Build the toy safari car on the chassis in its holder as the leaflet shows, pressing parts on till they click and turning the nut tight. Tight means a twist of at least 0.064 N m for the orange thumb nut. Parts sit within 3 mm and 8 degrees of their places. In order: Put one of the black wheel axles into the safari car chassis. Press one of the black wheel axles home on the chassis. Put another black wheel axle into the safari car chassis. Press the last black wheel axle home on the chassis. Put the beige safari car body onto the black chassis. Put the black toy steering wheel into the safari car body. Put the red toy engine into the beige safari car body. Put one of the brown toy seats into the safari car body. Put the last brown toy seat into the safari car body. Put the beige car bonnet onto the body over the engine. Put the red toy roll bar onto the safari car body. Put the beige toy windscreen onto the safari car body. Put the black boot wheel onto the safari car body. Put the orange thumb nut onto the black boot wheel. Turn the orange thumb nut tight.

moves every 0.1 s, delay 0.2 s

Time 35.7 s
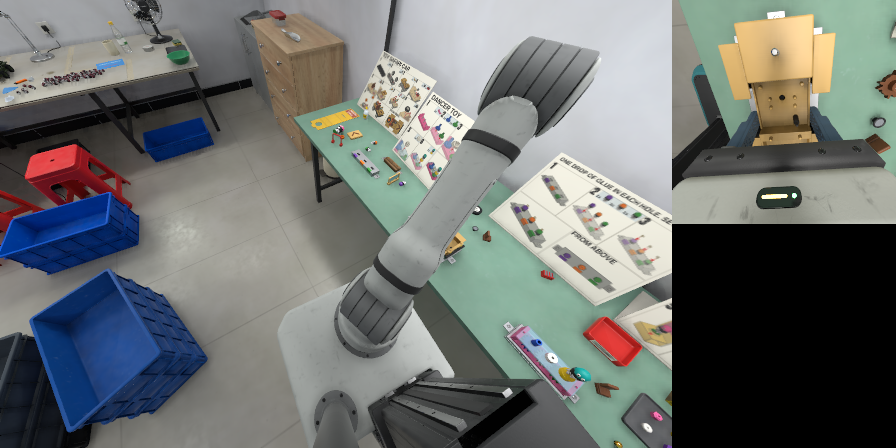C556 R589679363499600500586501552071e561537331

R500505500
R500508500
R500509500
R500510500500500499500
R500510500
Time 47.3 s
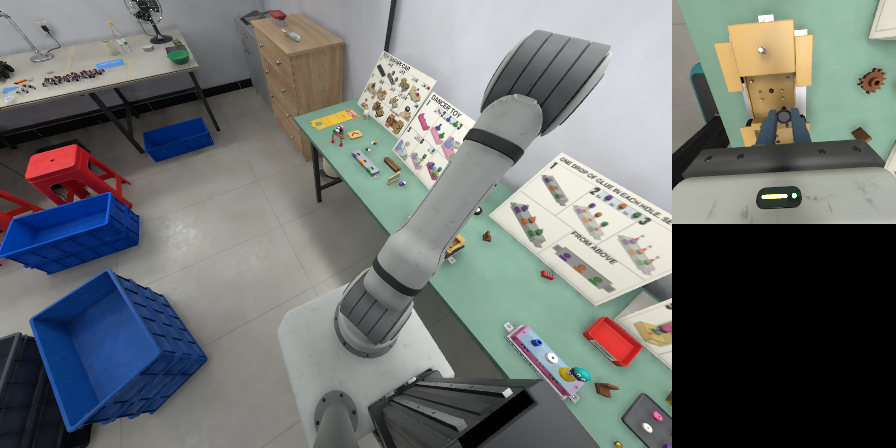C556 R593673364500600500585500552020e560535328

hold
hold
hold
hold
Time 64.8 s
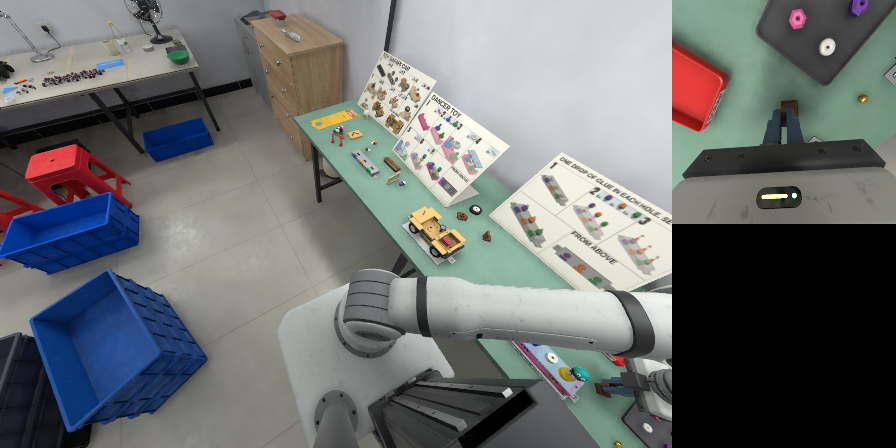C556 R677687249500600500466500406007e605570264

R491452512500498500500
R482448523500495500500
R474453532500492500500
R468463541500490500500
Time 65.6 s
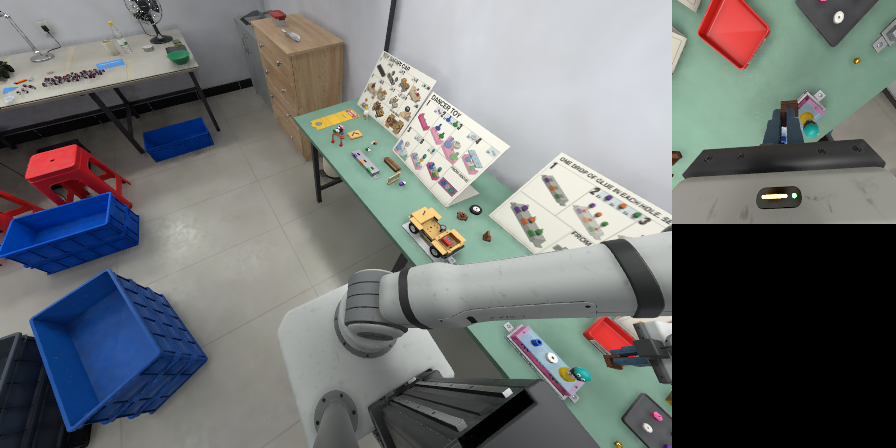C556 R663658266501600499479500402007e588543274

R460496552500488501500
R459499552500488500500
R459500552501488500500
R459500552501488501500
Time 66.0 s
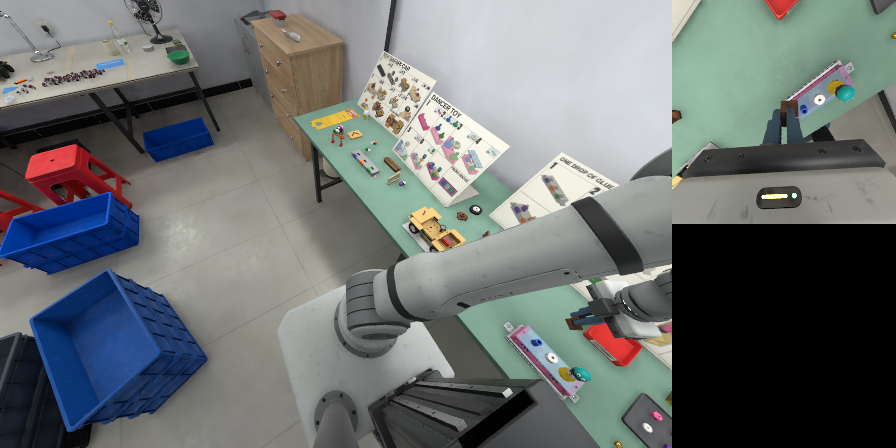C556 R647654287500600500496500400007e577533284

R460500552500488501500
R460500552500488500500
R459500552501488500500
R459500552501489501500
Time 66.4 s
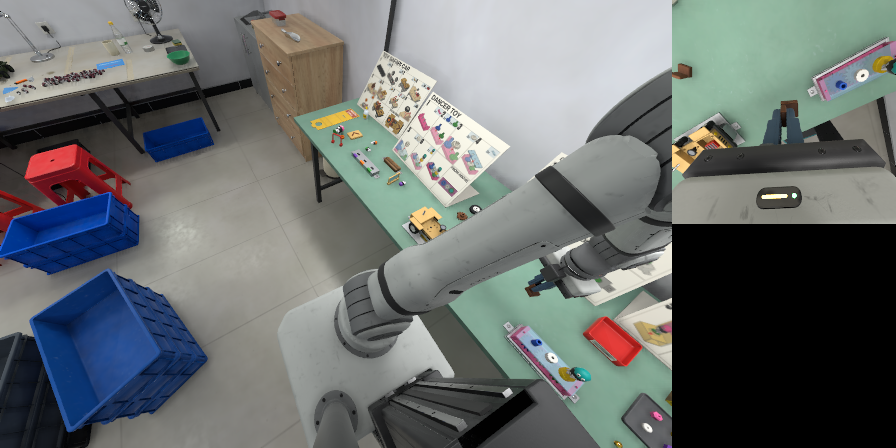C556 R632654305500600500511500401007e567527293

R460500552501489501500
R460501552500488501500
R459500552500488500500
R459500553501488500500
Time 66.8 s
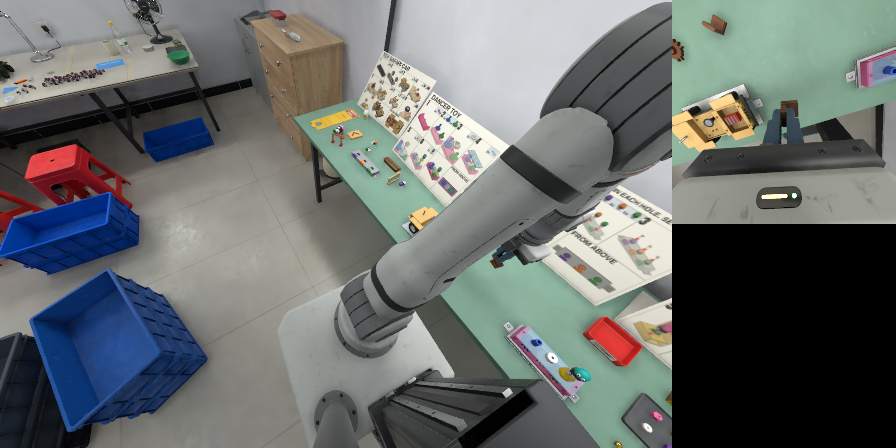C556 R613654328500600500529500404007e558524302

R459500553501489501500
R460503552501490501500
R461507550501492501500
R467517542
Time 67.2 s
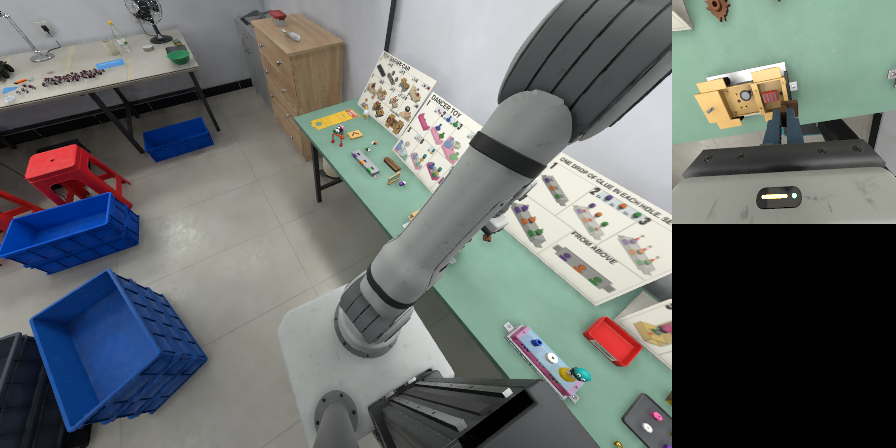C556 R598654346501600499543499410007e551523310

R475524532500498500500
R487522519
R495515509
R500507502
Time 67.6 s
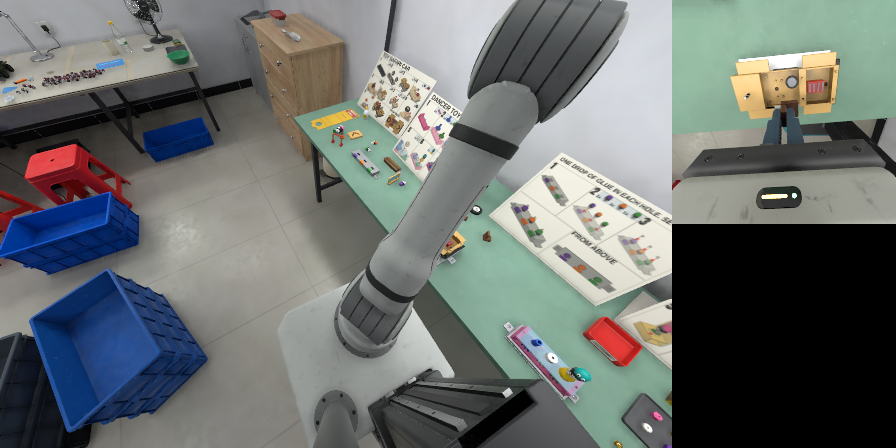C556 R582660365500600499551499414007e548526321

R501504500
R501502500
R500501500
hold
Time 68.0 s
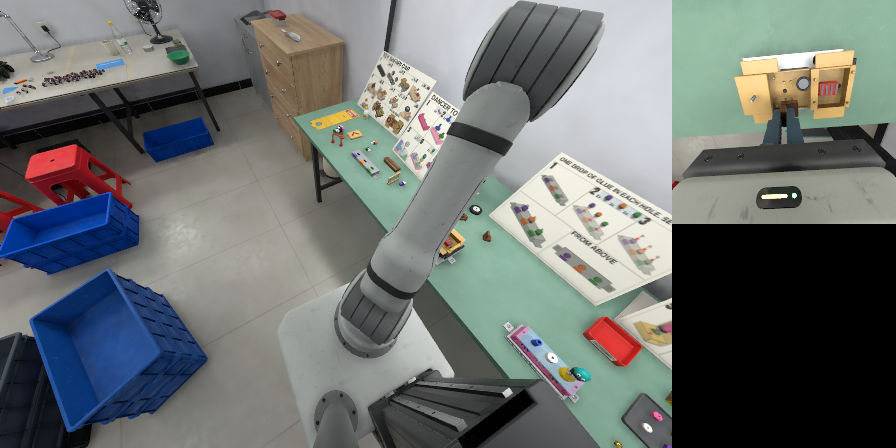C556 R581664367500600500551499414007e549528325

hold
hold
R500500500
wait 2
R500506500
R500513499
R500517499
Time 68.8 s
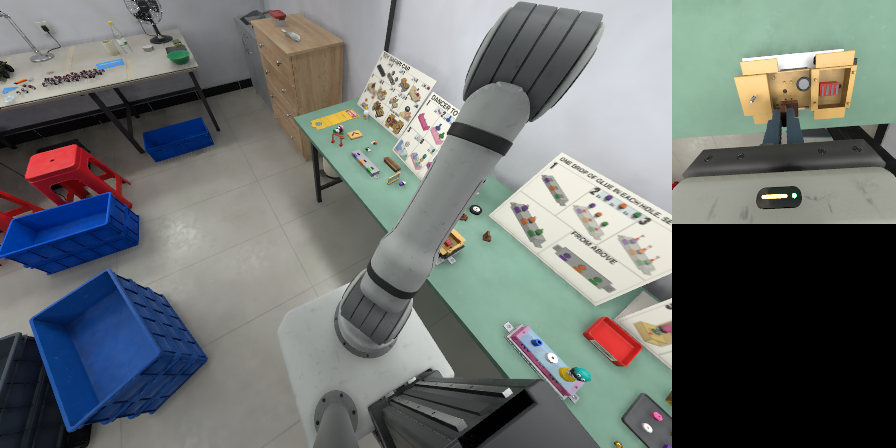C556 R581664367500600500551499414007e549529325

R500517500
R500513500501499500500
R500510500
R500508500500500500500
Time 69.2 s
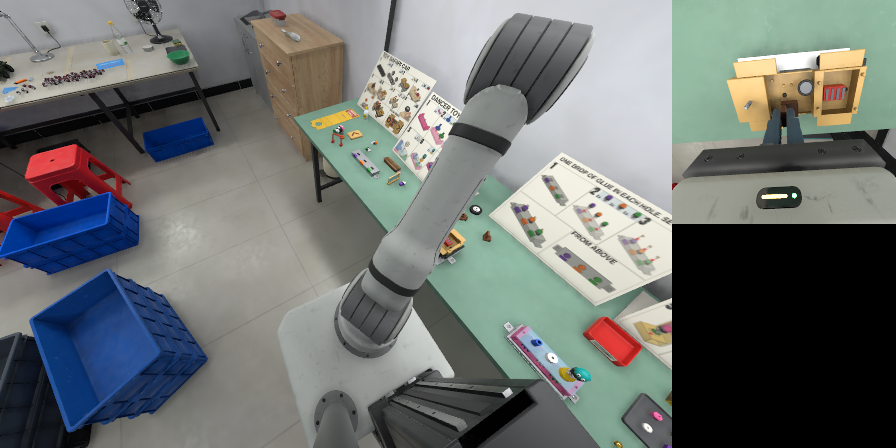C556 R581671367500600500551499414007e552532328

R500507500
R500505500
hold
hold
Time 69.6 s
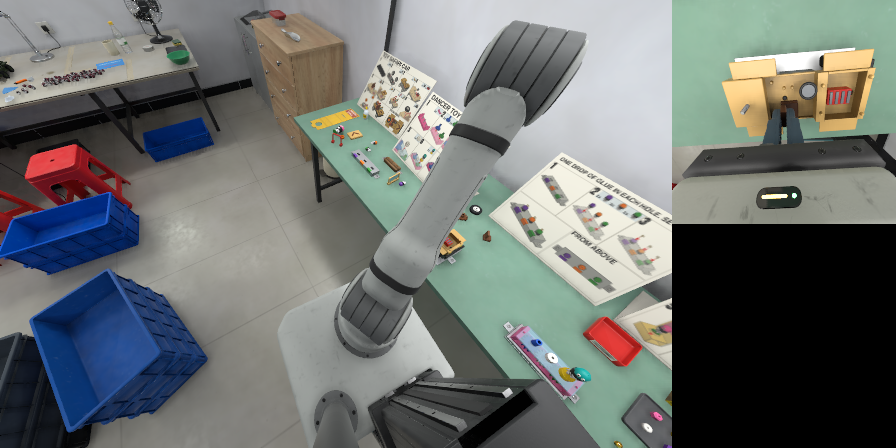C556 R581674367500600500552500414007e554534330

R500503500
R500505500
R500506500
hold
R500507500
R500506500
R500503500
R500500500
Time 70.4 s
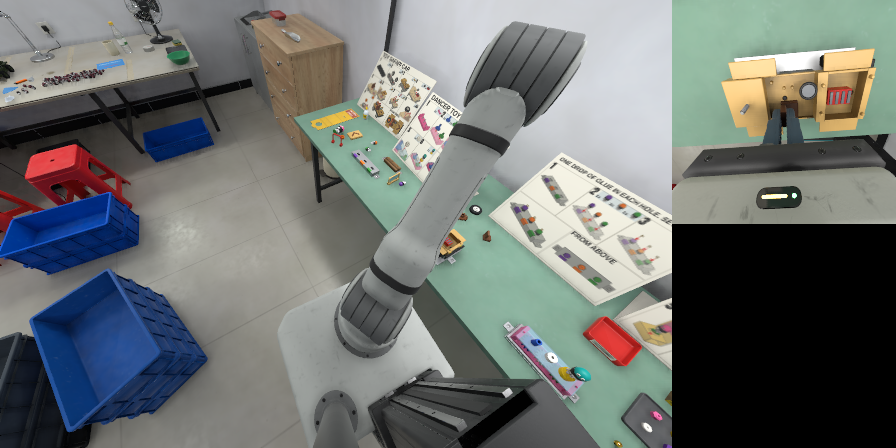C556 R581674367500600500552500414007e554534331

R500498500
R500497500
hold
R500497500
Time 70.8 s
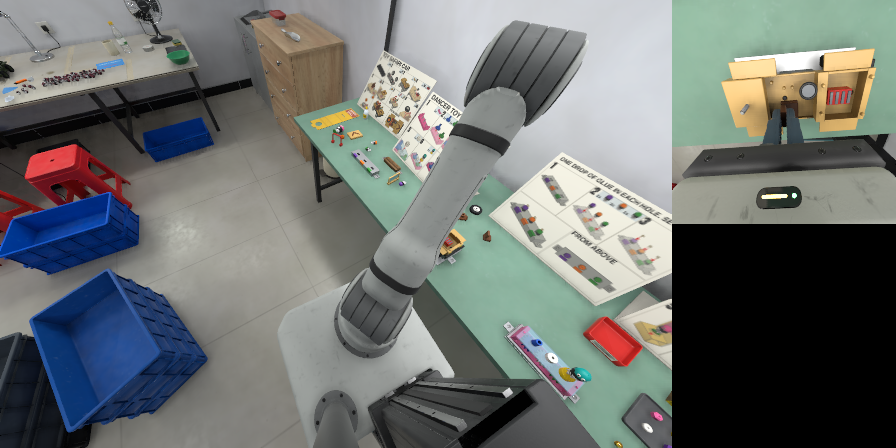C556 R581674367500600500552500414007e554534330

hold
hold
hold
R500503500
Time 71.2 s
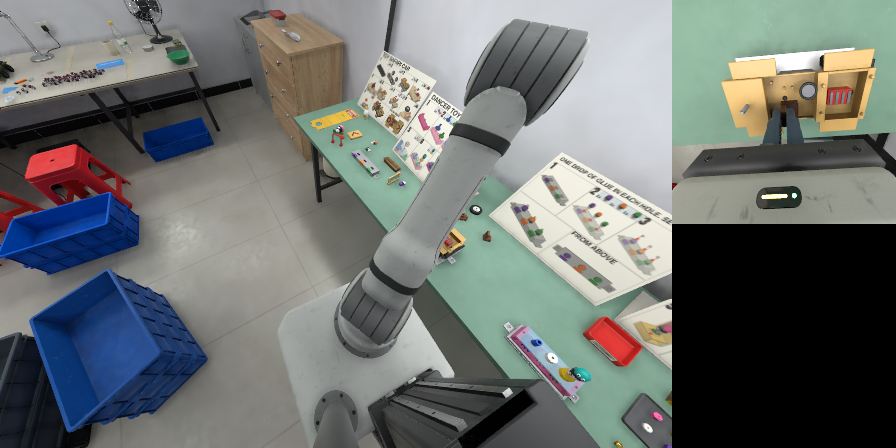C556 R581673367500600500552500414007e553533330

R500505500
R500504500
R500502500500500500510
hold
hold
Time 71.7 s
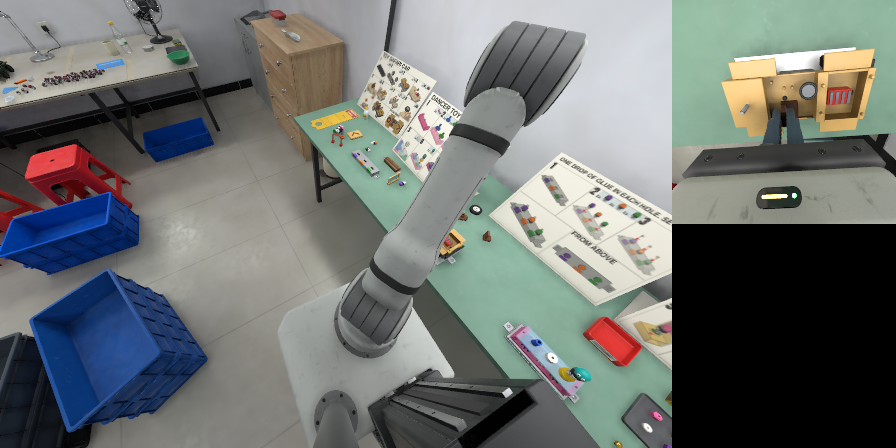C556 R581674367500600500552500414007e554534331

hold
hold
hold
R500491500
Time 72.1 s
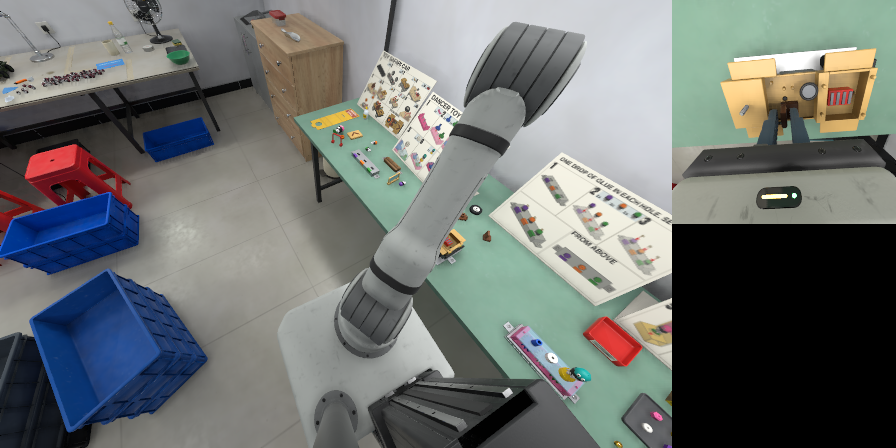C556 R581674367500600500552500414017e554534331

R502481500500500500512
R510467499500498500500
R521461498500496500500
R539468498500489500500
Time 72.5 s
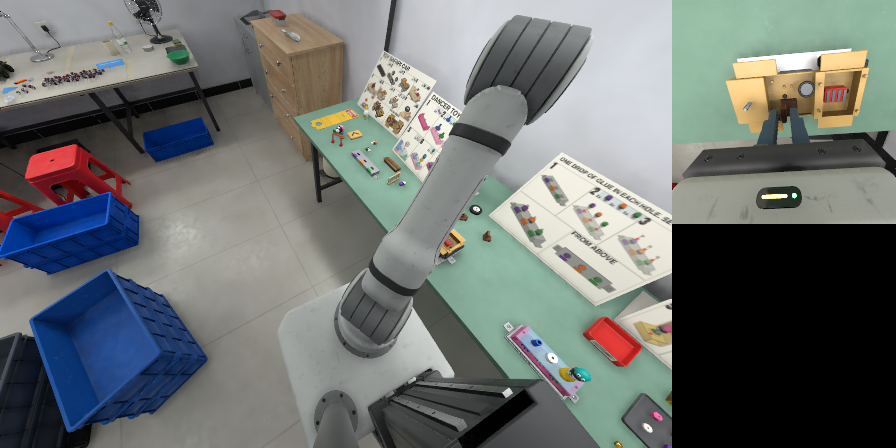C556 R581671367500600500552500414017e552532329

R553482497500483500500
R562493497500479500500
R564498497500478500500
R563502497499477499500
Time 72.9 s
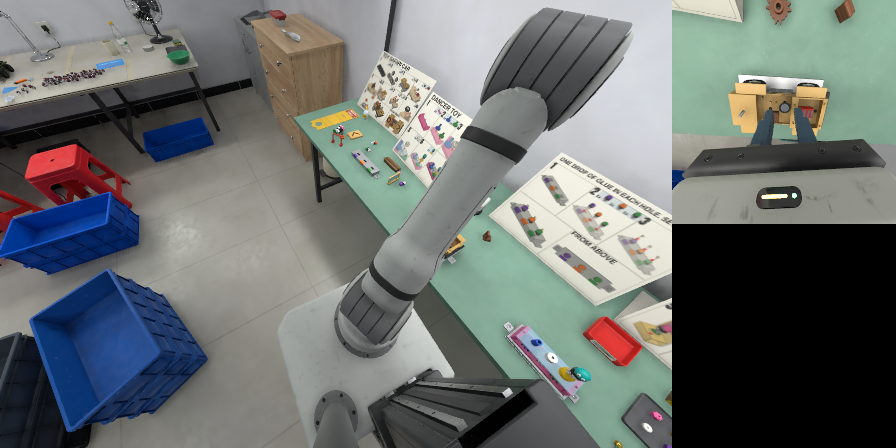C556 R598658366500600500566500425029e554529322

R563508498499477499500
R560517498500478499500
R554526497500479499500
R540534498500485499500
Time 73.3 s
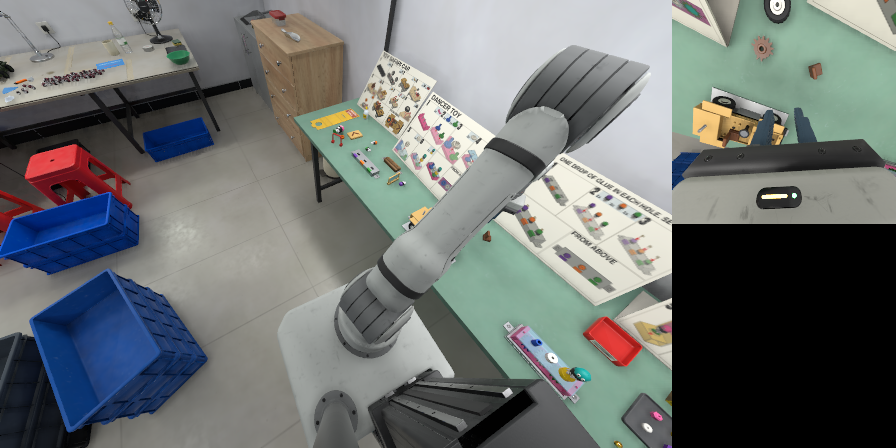C556 R624660366499600500586500450029e568537323

R525537500500492499500
R511530500
R503518500
R500507501
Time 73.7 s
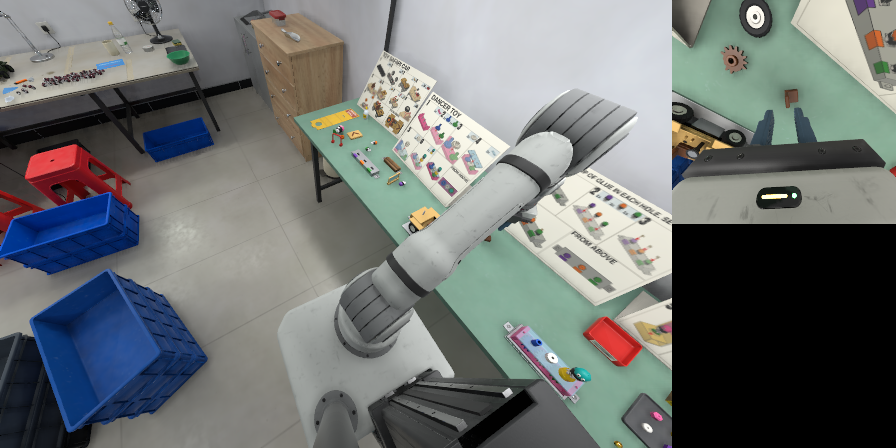C556 R639674365500600500594500466029e581550326

R499503500500500500500
hold
R500501500
hold
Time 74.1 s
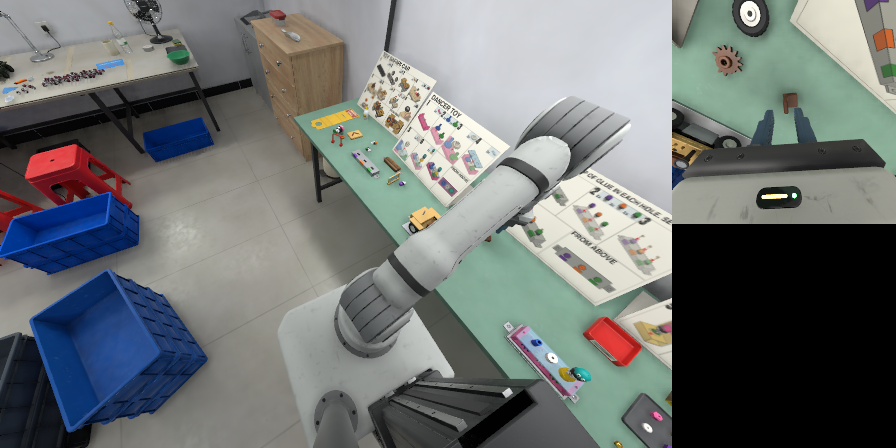C556 R639677365500600500594500466029e583553327

hold
hold
R501510500500499500500
R502521500
R502526500
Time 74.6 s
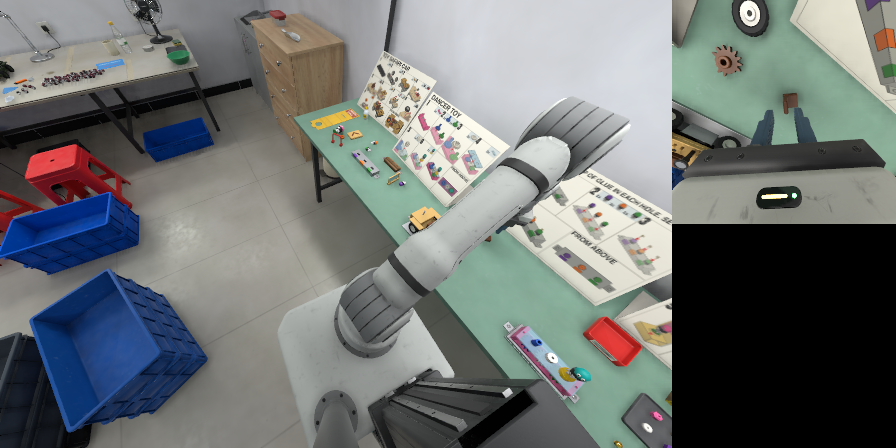C556 R639677365500600500594500466029e584554327

R501521500
R500512500
hold
hold
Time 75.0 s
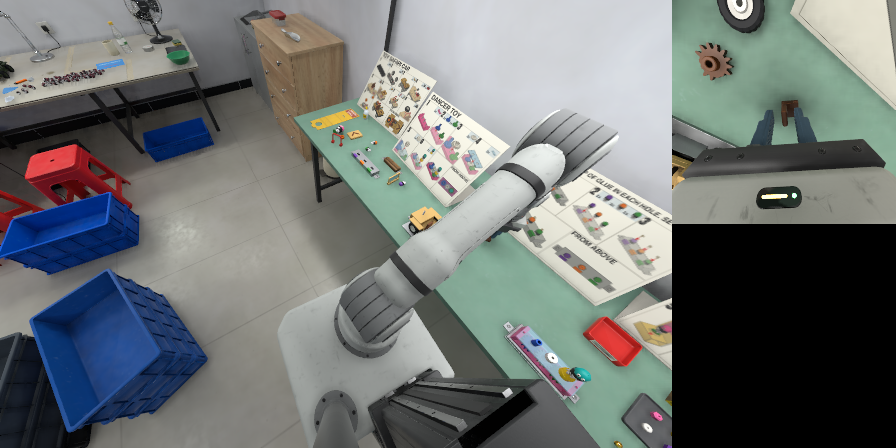C556 R640686365500600500594500467029e587559329

R500499500500500500471
hold
R500500500
hold
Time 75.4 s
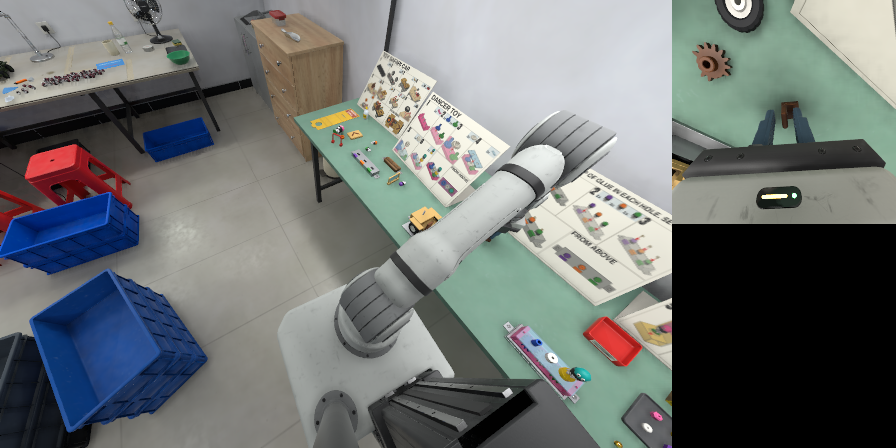C556 R640687365500600500594500467021e587560329

hold
hold
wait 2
R500491500
R499480500
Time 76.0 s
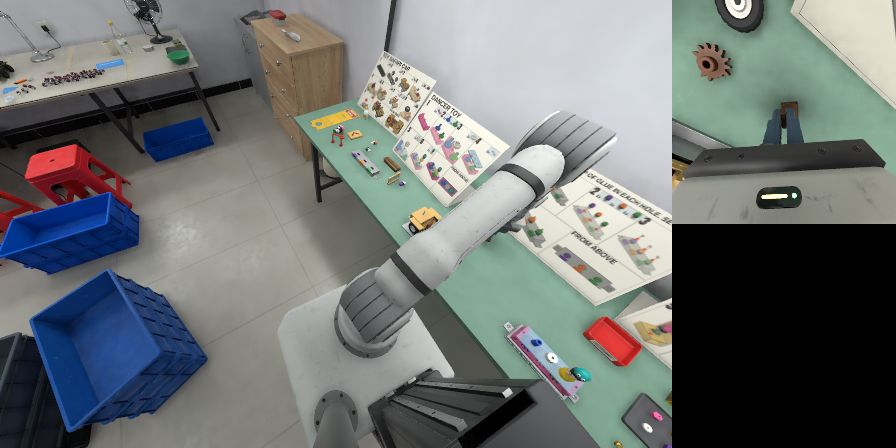C556 R640687365500600500594500467007e587560329

R496463500500504500500
R491452501500508500500
R483446502500514500500
R472447503500518500500
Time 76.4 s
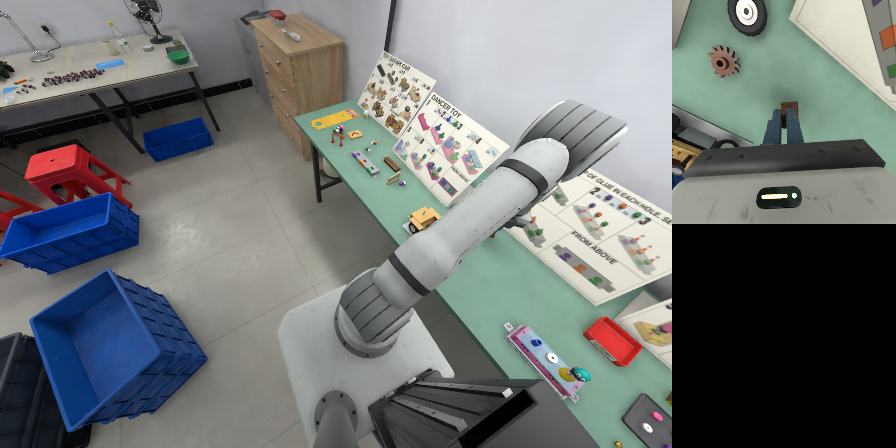C556 R639677365500600500593500464007e584555328

R459457505500521501500
R449468507500521501500
R442483508500521501500
R439493509500521501500
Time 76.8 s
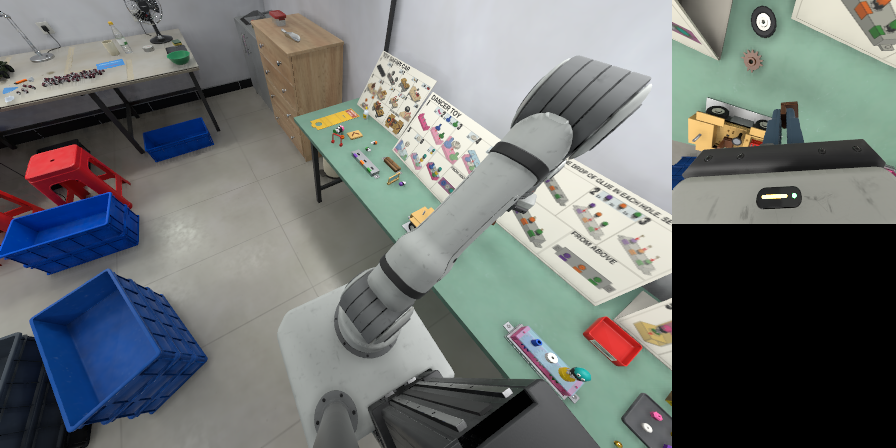C556 R626657367500600500581500441007e571540323

R437502509500521501500
R440508508500520501500
R450517506500514501500
R464523505500507501500
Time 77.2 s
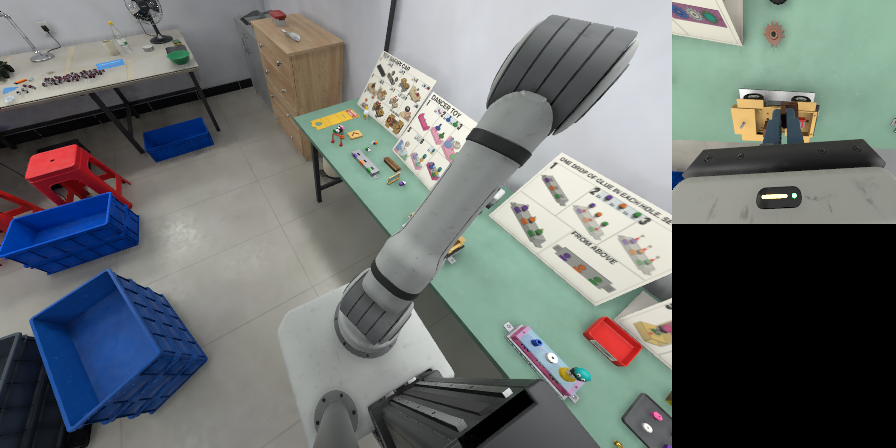C556 R601655370500600500560500420007e557531322

R480521503
R492514502500501500500
R498507500
R501504500
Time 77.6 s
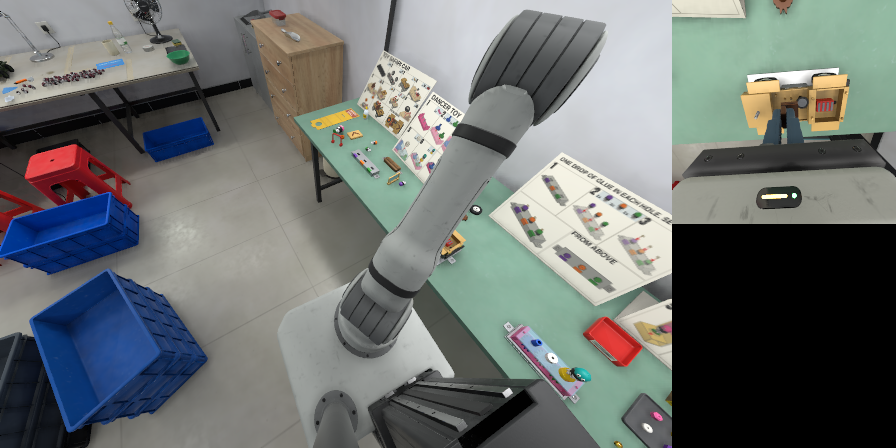C556 R588663371500600499552500415007e552530325

R501502500
hold
hold
R500501500
